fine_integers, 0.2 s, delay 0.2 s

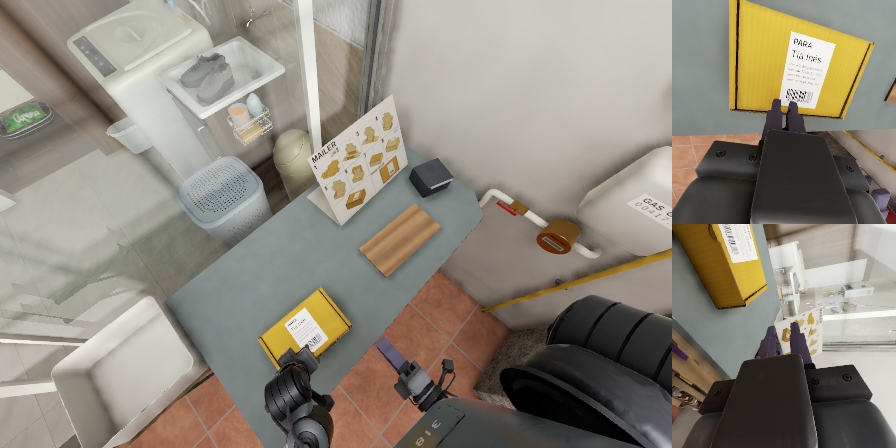R 158 -149 1054, 98 5 -21, 21 1 98, 20. L 266 31 1011, 24 -17 -96, 5 -98 19, 10. Base. Camera 210 -38 1786, 36 -27 -89, -61 -79 0
15829,-14895,105353,13349,13983,11351,1954,26559,3086,101108,29348,1010,3439,1047,0,0,0

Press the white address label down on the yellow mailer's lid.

15876,-15340,105646,13337,13951,11354,5020,25294,10800,103008,29156,1222,5085,5047,-14,5,-2
